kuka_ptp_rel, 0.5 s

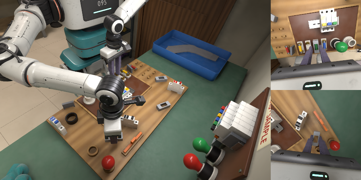R joints 86 42 -88 75 -93 89 -18, 557 -284 68, 0 0 -100, 78 -62 0, 25. L joints 122 -6 -116 106 -62 56 102, 307 -67 83, 0 0 -100, 11 -99 0, 31. Torso joints 322. Base. Camera 765 -440 613, -43 52 -74, 71 70 8

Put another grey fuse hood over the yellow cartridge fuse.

R: PTP_REL {A1 3.77, A2 4.47, A3 2.85, A4 21.96, A5 3.56, A6 5.87, A7 31.45}
R: GRIP(0.2)
L: PTP_REL {A1 2.59, A2 12.81, A3 -6.44, A4 3.22, A5 0.96, A6 -0.01, A7 5.06}
L: GRIP(38.1)
